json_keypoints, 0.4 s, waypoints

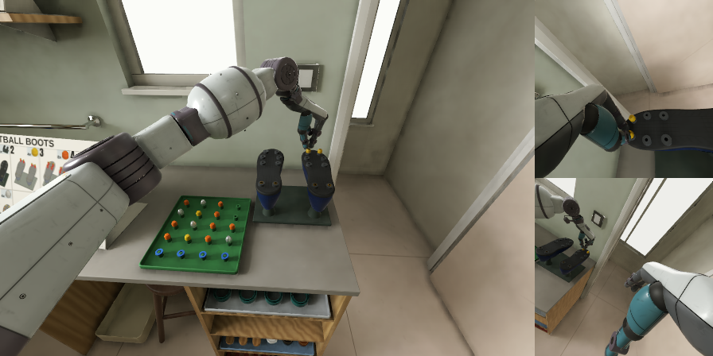R 470 -433 469, 0 0 -100, 100 0 0, 119, tips 21 -14 152, 30 130 154, 6 130 155. L 902 -106 189, 1 -1 -100, -48 88 -1, 0, tips 21 -46 153, 25 -64 155, 8 -54 91. Base. Head 3 36. Camera 244 4 513, 81 4 -59, 5 -100 0
{"right": {"points": [469.5, -433.1, 588.6, 400.2, -433.4, 468.5, 539.2, -433.3, 468.7], "thumb": [21.3, -13.6, 151.9], "index": [29.9, 129.6, 153.6], "middle": [5.7, 130.3, 154.5]}, "left": {"points": [900.8, -105.2, 309.4, 896.8, -97.6, 189.3, 906.4, -115.2, 189.5], "thumb": [21.0, -45.6, 153.1], "index": [25.0, -64.4, 154.9], "middle": [8.4, -53.9, 91.4]}, "base": [0.0, 0.0, 0.000], "head": [0.053, 0.628]}

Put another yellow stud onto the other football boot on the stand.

{"right": {"points": [468.8, -432.9, 589.3, 399.3, -432.9, 469.3, 538.3, -432.9, 469.3], "thumb": [21.2, -13.5, 151.9], "index": [30.0, 129.5, 153.6]}, "left": {"points": [878.9, -62.2, 333.6, 871.0, -48.7, 213.5, 887.3, -78.6, 213.8], "thumb": [21.0, -34.0, 153.3], "index": [23.0, -83.0, 155.6], "middle": [8.4, -54.0, 92.6]}, "base": [-0.2, 0.7, -0.001], "head": [0.057, 0.628]}
